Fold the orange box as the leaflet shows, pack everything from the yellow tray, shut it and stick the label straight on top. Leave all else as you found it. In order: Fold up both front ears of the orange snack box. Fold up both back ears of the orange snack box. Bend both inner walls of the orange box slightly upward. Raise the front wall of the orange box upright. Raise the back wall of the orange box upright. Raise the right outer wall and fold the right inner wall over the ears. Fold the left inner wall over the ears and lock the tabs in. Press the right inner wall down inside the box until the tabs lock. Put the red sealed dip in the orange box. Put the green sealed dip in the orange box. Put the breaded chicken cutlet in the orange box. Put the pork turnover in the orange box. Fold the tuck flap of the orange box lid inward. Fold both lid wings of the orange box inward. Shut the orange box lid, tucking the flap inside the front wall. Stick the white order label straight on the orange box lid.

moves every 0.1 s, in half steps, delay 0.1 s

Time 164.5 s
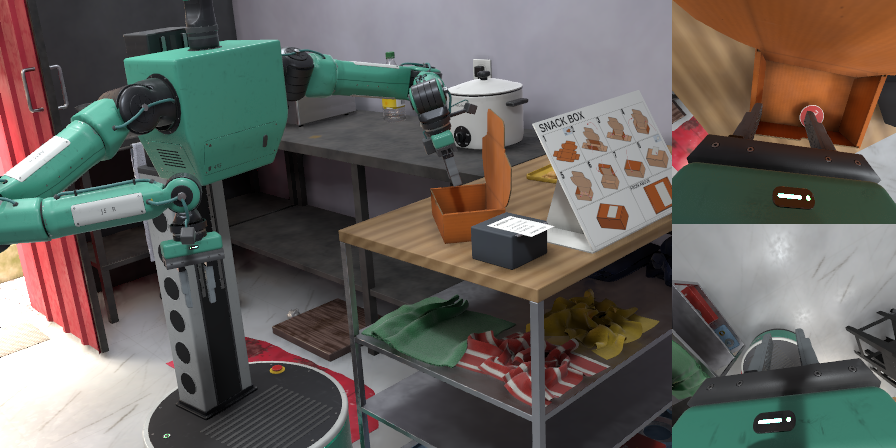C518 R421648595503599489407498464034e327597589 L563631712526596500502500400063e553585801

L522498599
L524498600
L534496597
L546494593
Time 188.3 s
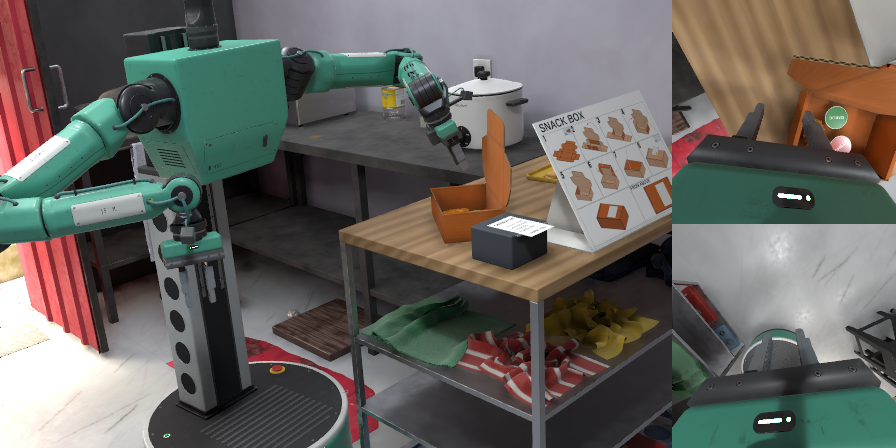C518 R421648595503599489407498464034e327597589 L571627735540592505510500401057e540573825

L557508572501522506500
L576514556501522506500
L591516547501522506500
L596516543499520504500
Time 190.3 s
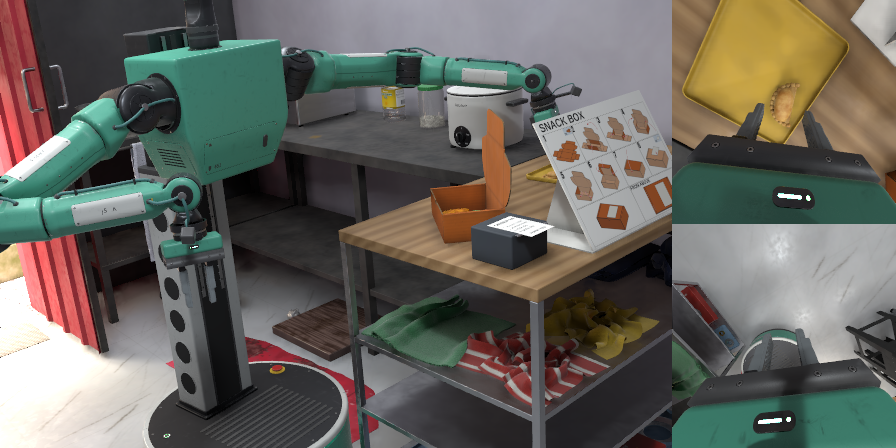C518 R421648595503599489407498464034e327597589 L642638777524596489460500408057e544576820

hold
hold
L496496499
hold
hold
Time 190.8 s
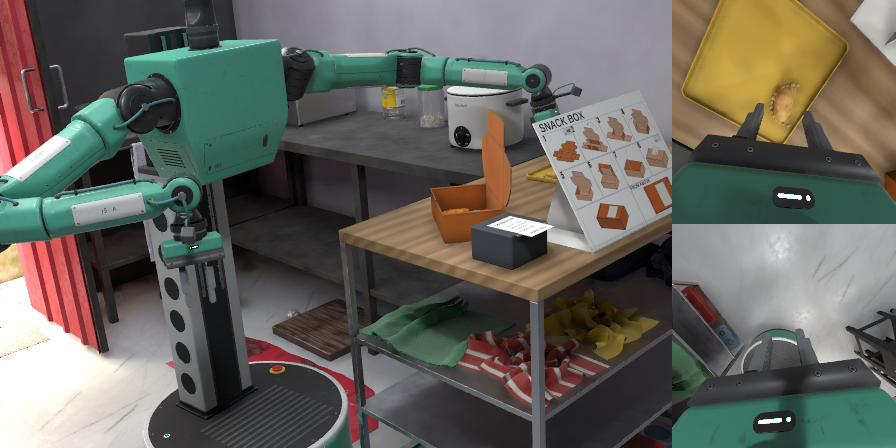C518 R421648595502599489407498464034e327597589 L642638777524596489460500408057e544576820

hold
L501524503500502500503
L502548504500504500500
L502556501
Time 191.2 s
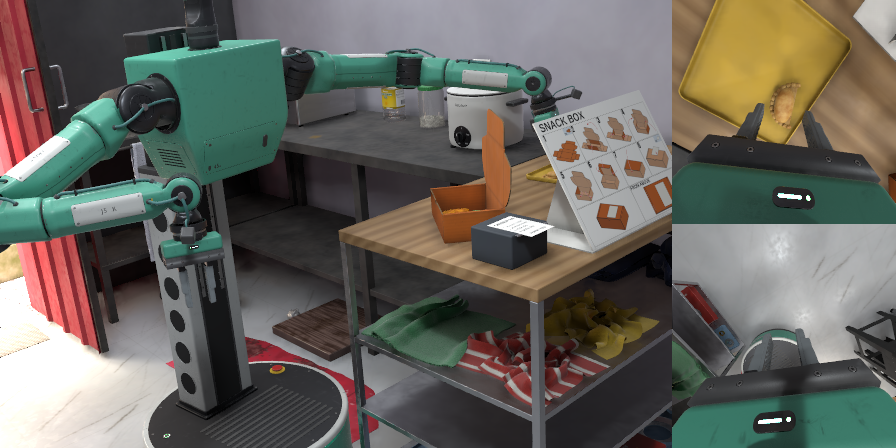C518 R421648595503599489407498464034e327597589 L642642778524597489459500409060e544576820

L500552500
L497546501
L497538501
L497520501
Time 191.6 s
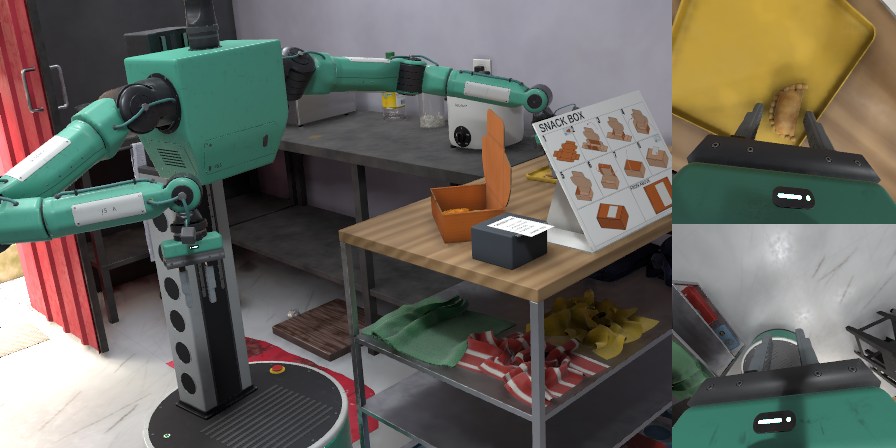C518 R421648595503599489407498464034e327597589 L642653778524597489459500409060e545580817

L497508501
hold
hold
L497502501499500502497
L497496501
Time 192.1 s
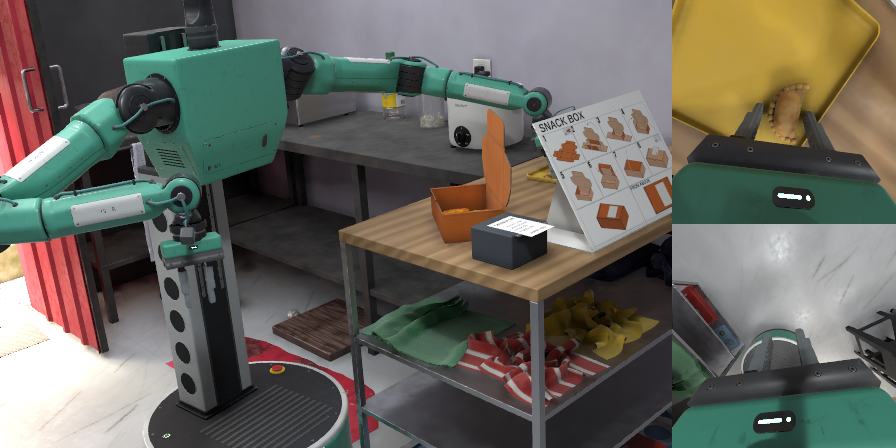C518 R421649595503599489407498464034e327597589 L643654778525596489459500409060e545581817

L497494501
L497494501500500500497
hold
L497496501500500500497
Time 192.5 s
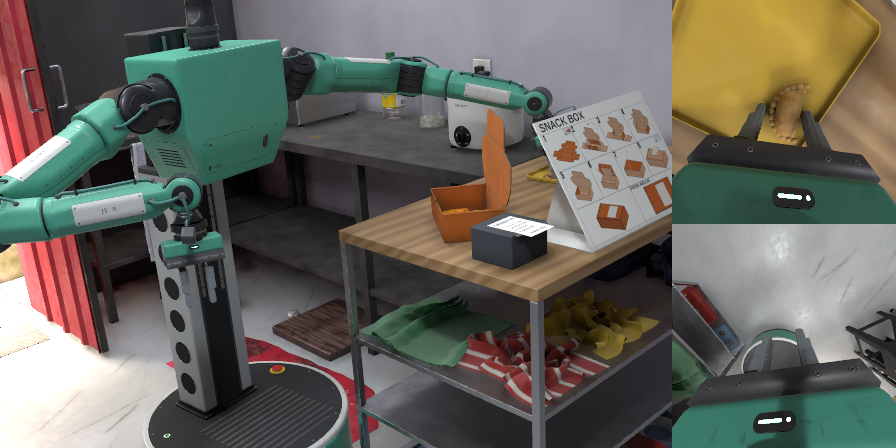C518 R421648595502599489407498464034e327597589 L643654778524597489459500409055e545581817

hold
L498498499500500500497
hold
L497496501500500500497
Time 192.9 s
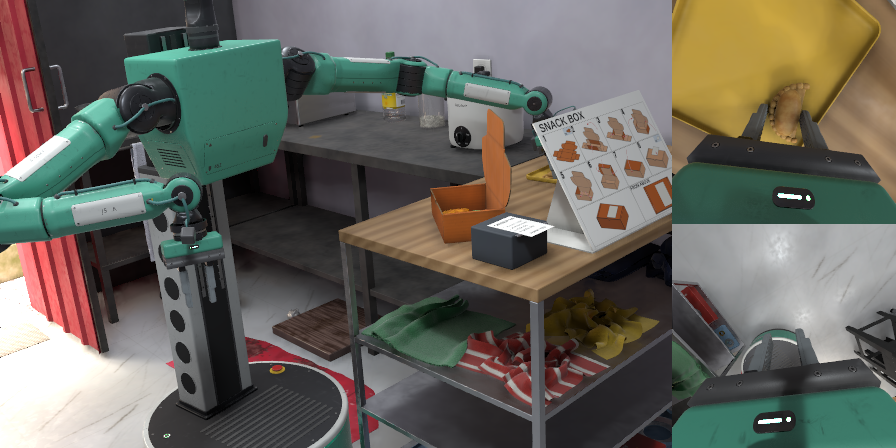C518 R421648595503599489407498464034e327597589 L643654778524597489459500409049e545581817

hold
L497496501498500499497
L498484499
L497460501
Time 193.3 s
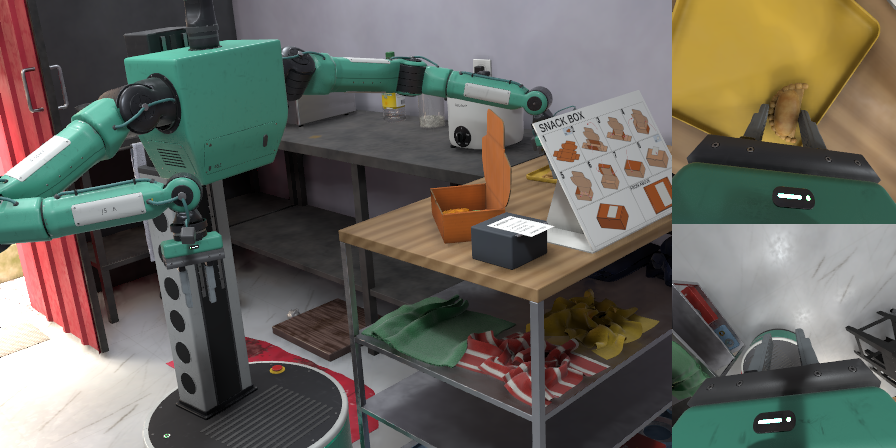C518 R421648595502599489407498464034e327597589 L642653778524596489459500409045e545581817

L483440493
L455432484500498500500
L429442474500496500500
L410466466500496500500
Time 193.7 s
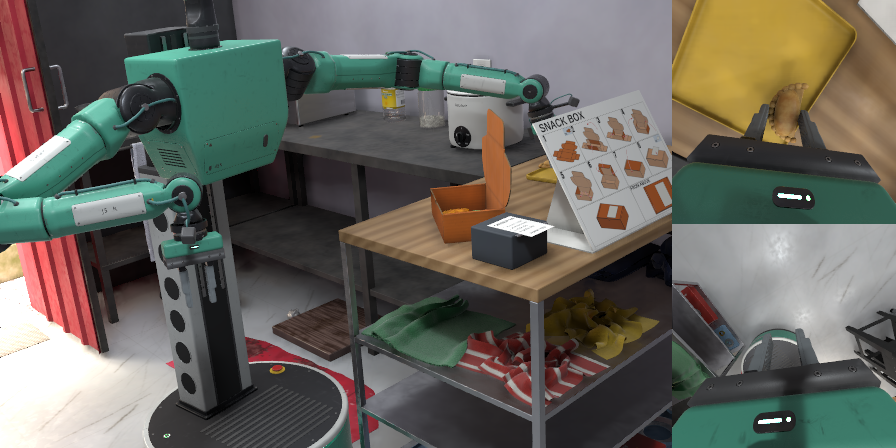C518 R421648595502599489407498464034e327597589 L638643776524596489459500409044e542576822

L399486461499496502500
L395492459499496502500
L395494459501494503500
L395494459
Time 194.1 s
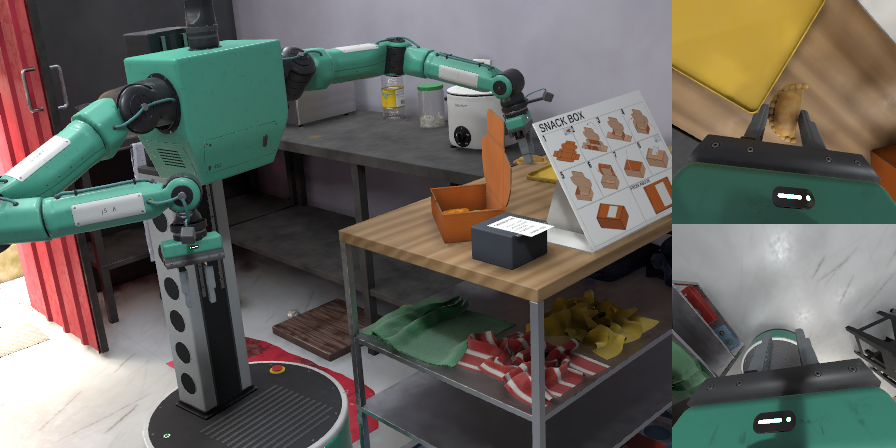C518 R421648595502599489407498464034e327597589 L618638768525596490462500407044e535566831

L395494459499496502500
L395494459499494502500
L395494459499494502500
L396492457499496502500
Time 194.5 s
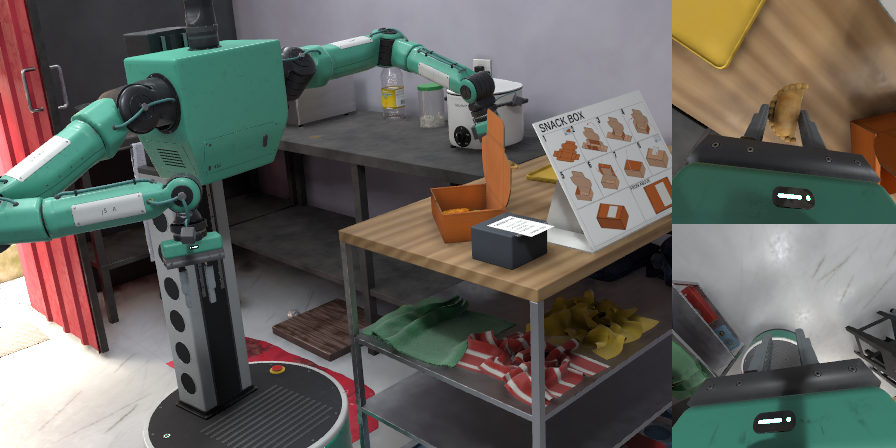C518 R421648595502599489407498464034e327597589 L597637758525596491466500406044e530560836

L401490450499494502500
L408486443500494500500
L421482430500494500500
L439476418501492503500
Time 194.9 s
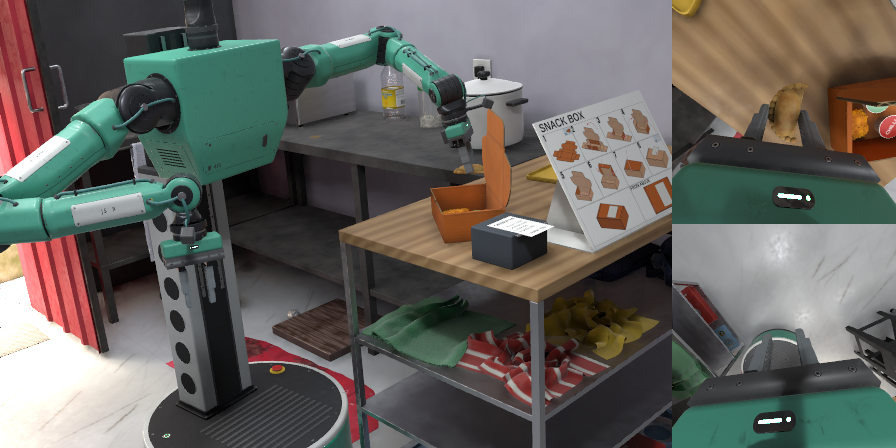C518 R421648595503599489407498464034e327597589 L576635747526596492470500405044e530560836

L461476407501490503500e561572430
L479482399500492500500
L492486393
L499492393500498500500
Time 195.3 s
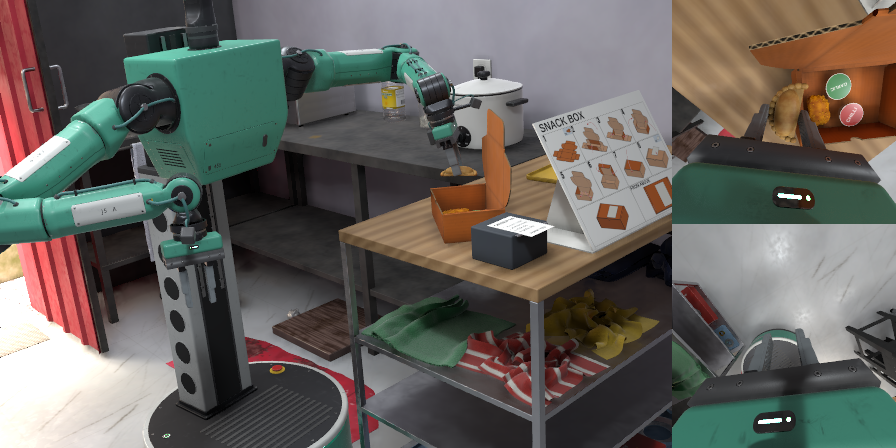C518 R421648595502599489407498464034e328597589 L567631727526596494476500403044e542574822

L508494392
L512498392
L512498395
L513498398
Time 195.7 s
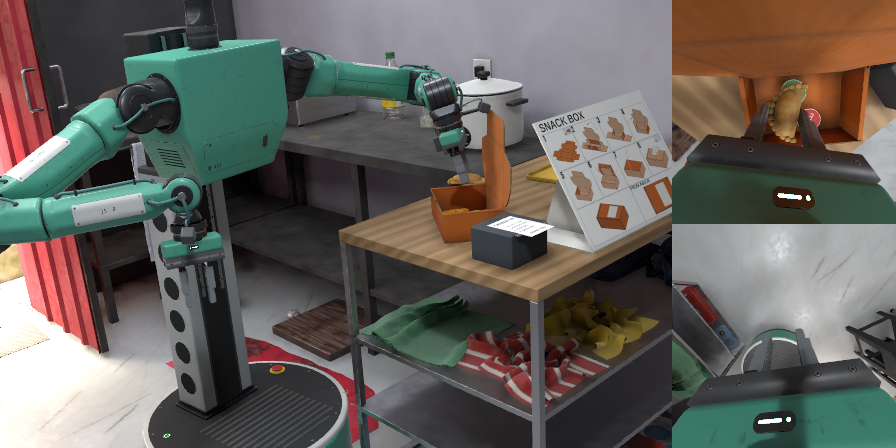C518 R421649595503599489407498464034e327597589 L569630703525597494478500403044e553588799

L511506411
L509516433
L504516462
L501508488e503500485
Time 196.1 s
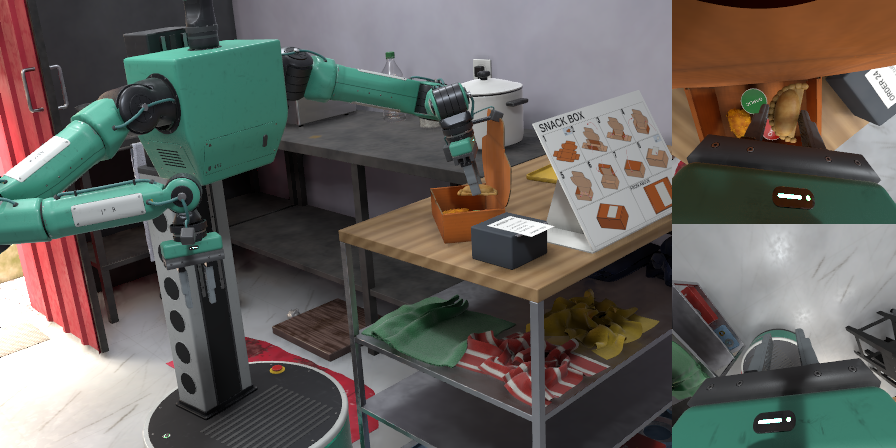C518 R421649595503599489407498464034e327597589 L572632684525597495478501403044e557594779

hold
hold
L499498502
hold
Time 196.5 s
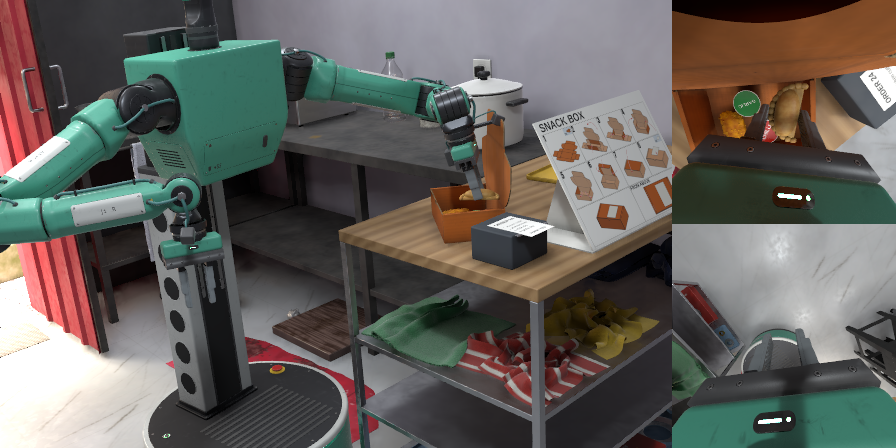C518 R421649595503599489407498464034e327597589 L572633682526596494477500403044e558594777

hold
L501500503
hold
L501498503
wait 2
L497522501
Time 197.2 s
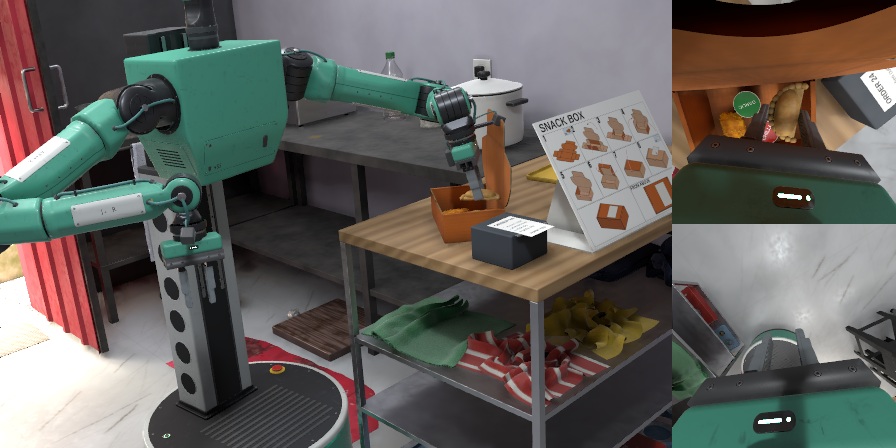C518 R421649595503599489407498464034e327597589 L573633682526596494477500403044e558594777

L496544502
L497554501
L499556502
L499556502
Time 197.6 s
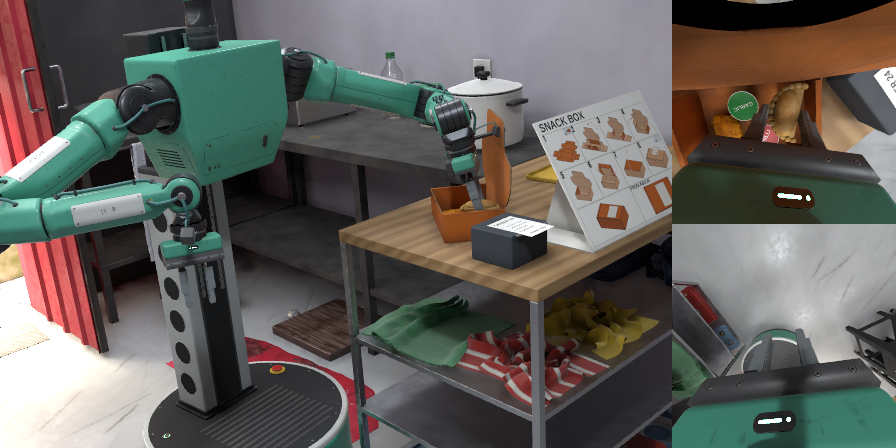C518 R421649595503599489407498464034e327597589 L572641682526597494477500403044e556597778

L498552503
L499540502
L499528502
L499514502
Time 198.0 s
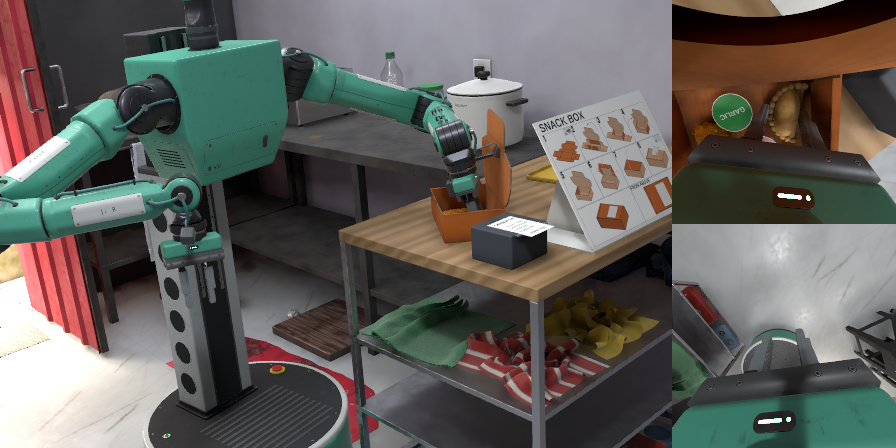C518 R421649595503599489407498464034e327597589 L572652682526596494477500403044e555602778

hold
L499502502
hold
L499502502500500500510
hold
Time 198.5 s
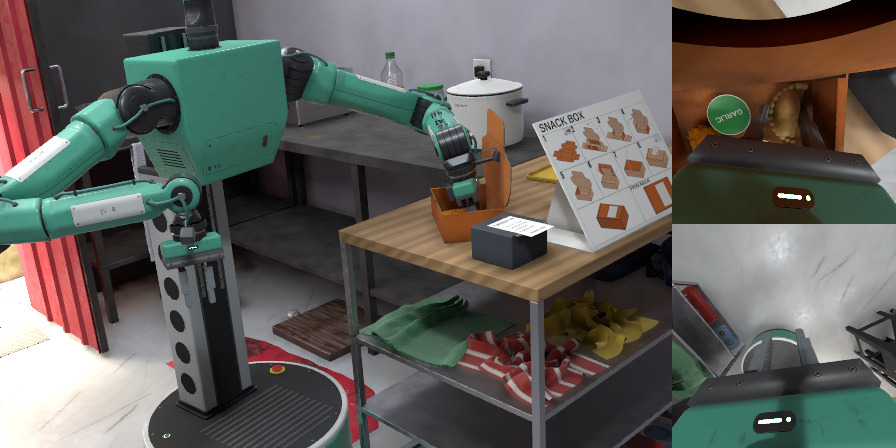C518 R421649595503599489407498464034e327597589 L572654682526596494477500403044e554602778

hold
hold
R503498499500498500500
R522494493500490500500
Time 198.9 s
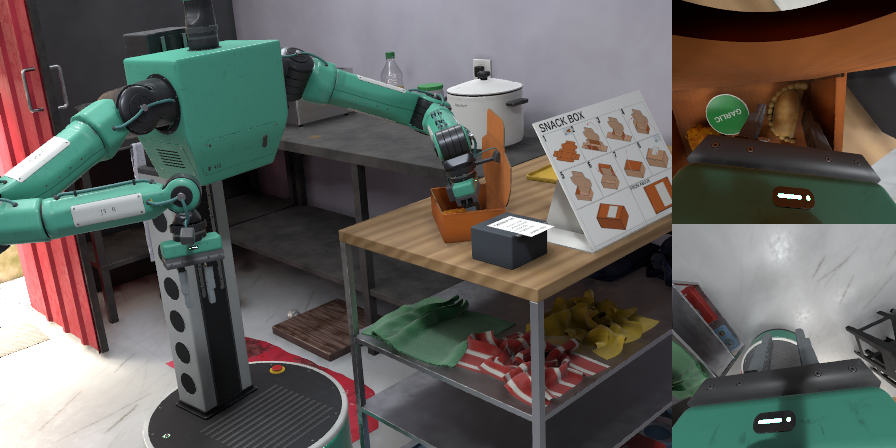C518 R421649595503599489407498463034e327597589 L572654682526596494477500403054e554602778

R543488486498480499500 L499498502
R562484479499472497500 L499482502
R572482476499468497500 L498462503e507480500
R574482475499466497500 L497448505
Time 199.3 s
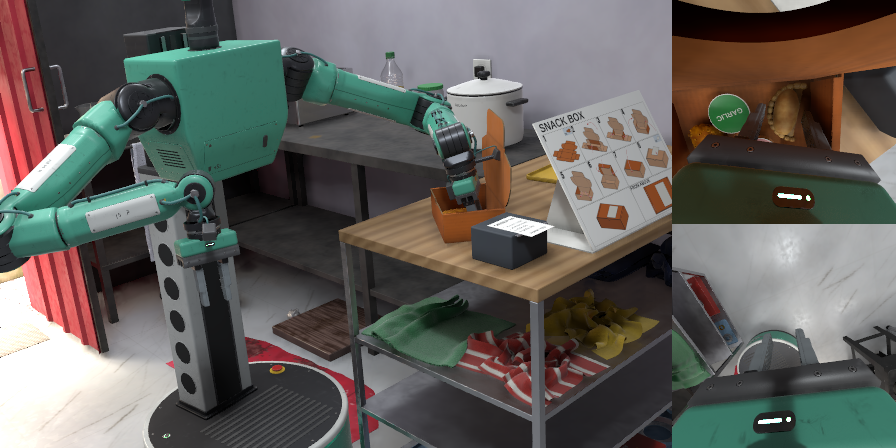C518 R431646591505599490414499449034e335604588 L572652682526596494477500403054e554602778

R576482474498466496500 L494446506
R576482474498466496500 L488454504497510501500
R576482474499464497500 L485464504496522499500
R573482474499466497500 L482472505496530499500
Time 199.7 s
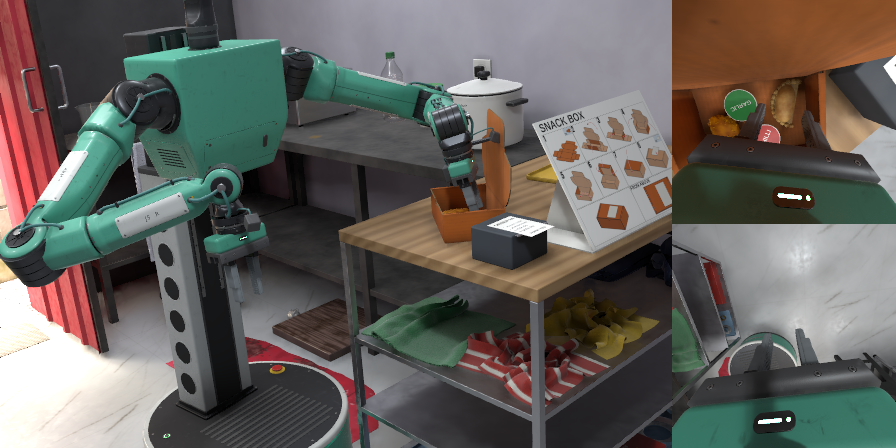C518 R448643585510599491430501428034e351611584 L570642683526596492472499404054e556597779

R573482474498466496500 L478478507494534498500
R573482474498466496500 L476480508493536500500
R573482474499466497500 L474482509493536500500
R568484478499470497500 L473482508494534498500
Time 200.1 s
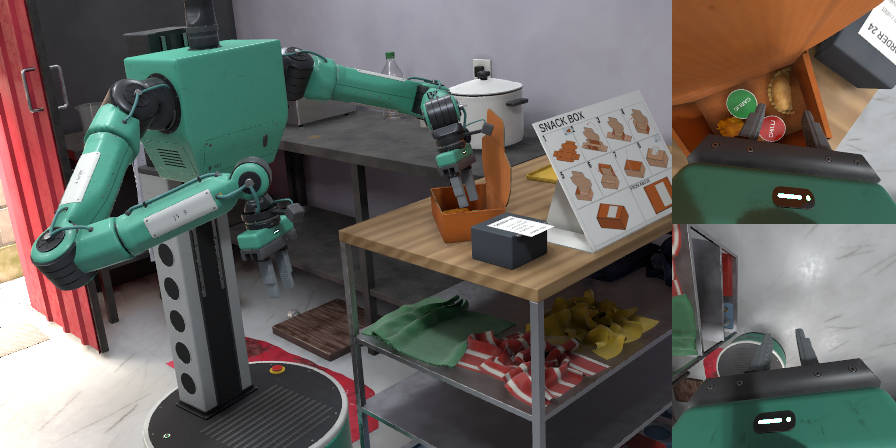C518 R465639579514599494452502413034e366613581 L566637684523596481449495414054e555594786

R557486480498474496500 L476482508494532498500
R531492490499484497500 L485486504496520499500
hold
R499498502
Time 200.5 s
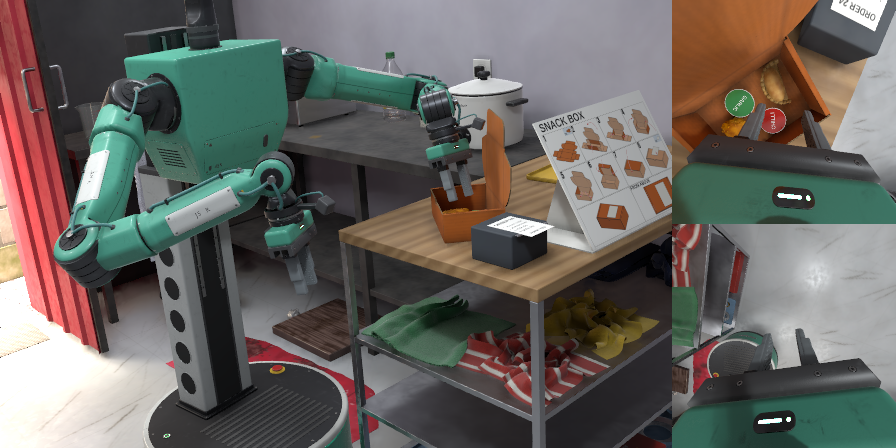C518 R475637576516599497466502406034e377612580 L562634685519595474433493426054e554592791

L497500501
hold
R497498501
L499498502
R496498499
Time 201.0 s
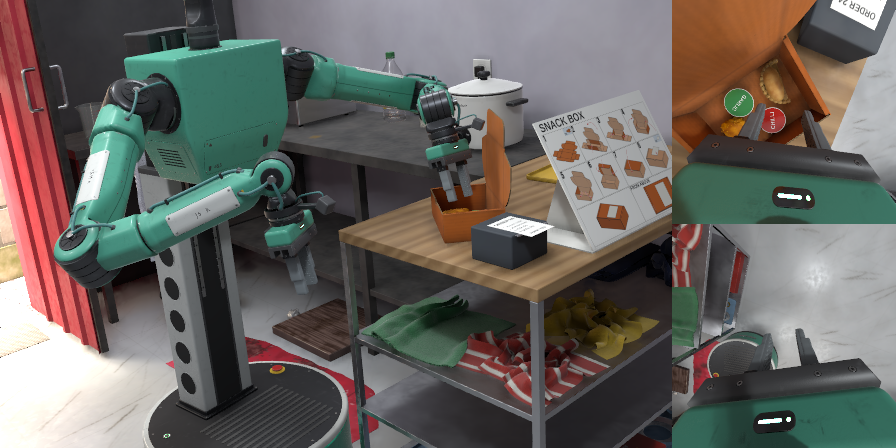C518 R475637576517599497466502406034e377612580 L562635685519595474434493426054e554592791

hold
hold
hold
R499494502 L499496502
R499486502e503490499 L499486502e503484495
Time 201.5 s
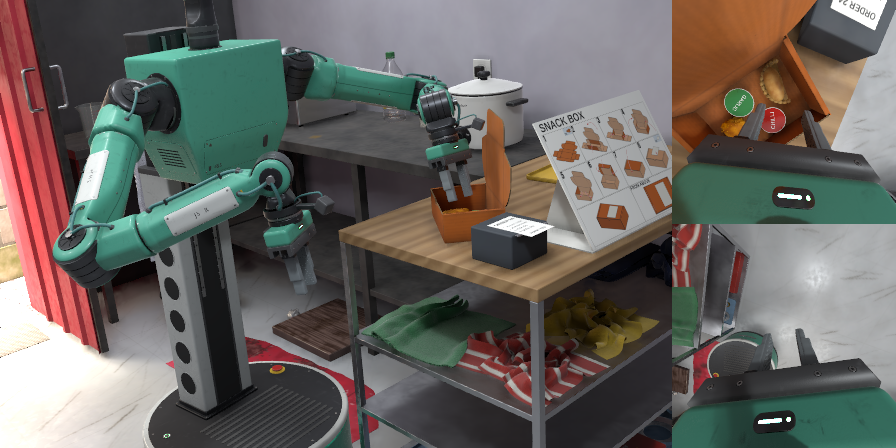C518 R475637576517599497466502406034e377612580 L562635685519595474434493425054e554592791

R499474502e503476499 L499472502e503470495
R497462501e503464499 L499460502e501464496
R497452501e506458499 L497454501e501460496
R499448502e506456499 L497450501e502458494
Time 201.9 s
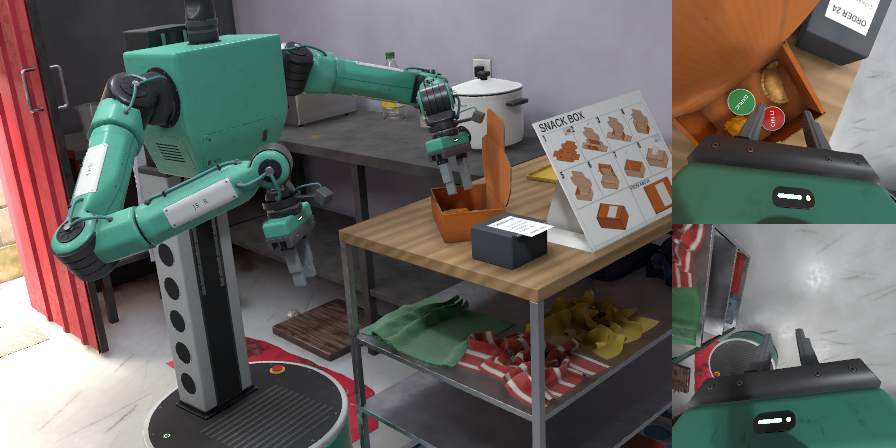C518 R474632576517599497466502406034e377607580 L562629685519595474434493425054e555587792

R500450500e506458499 L497450501e502458494
R500456500e504460501 L499456502e501462496
R499458502e504460501 L499458502e501460496
R499458502e503460499 L499458502e501460496
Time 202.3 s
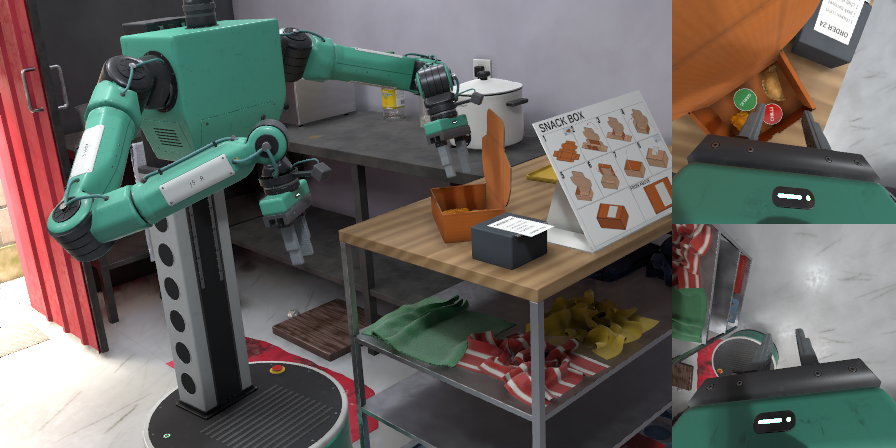C518 R475622576517599497466502406034e378598579 L562619685519595474434493425054e555577791

R497460501e502462501 L499460502e501462496
R497460501e502462501 L499460502e501462496
R499460502e503460499 L497460501e501462496
R499460502e503462499 L497460501e501462496
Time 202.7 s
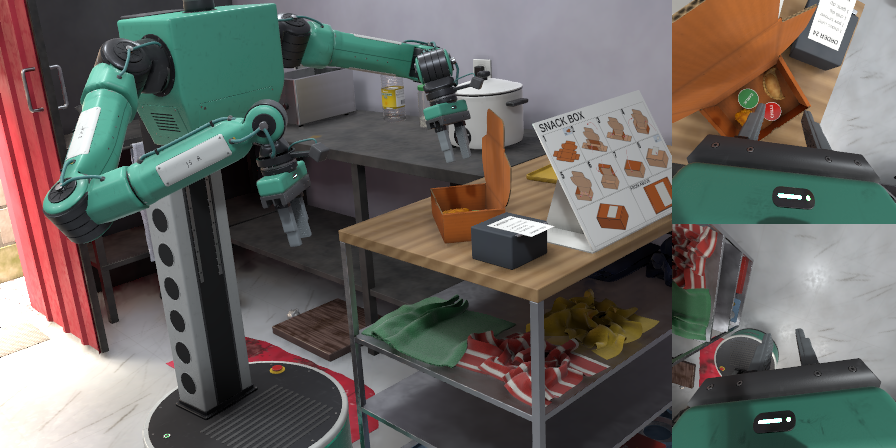C518 R475612576517599497466502406034e377587579 L562609685519595474434493425054e555566791

R499458502e504462501 L499458502e501464496
R499460502e503462502 L499460502e501464496
R499458502e502460501 L497458501e501460496
R497460501e502460501 L497460501e501460496
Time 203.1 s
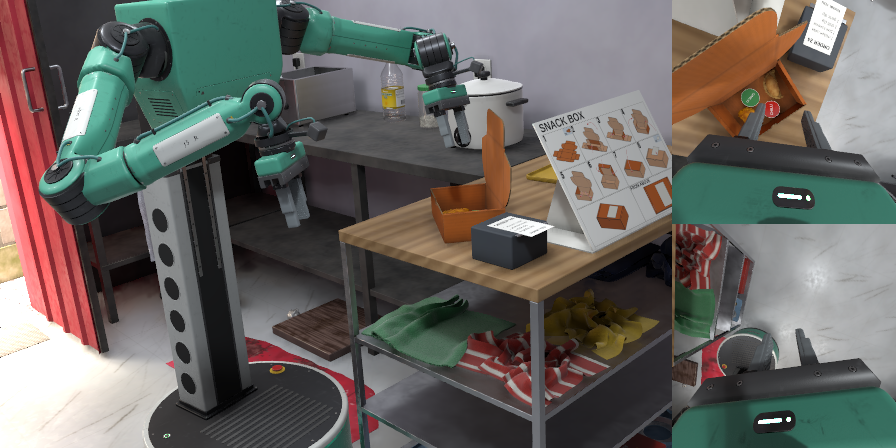C518 R475604576517599497466502406034e378580579 L562602685519595474434493425054e555560791

R497468501e501462503 L499468502e499464497
R497482501e501476503 L499482502e499478497
hold
hold
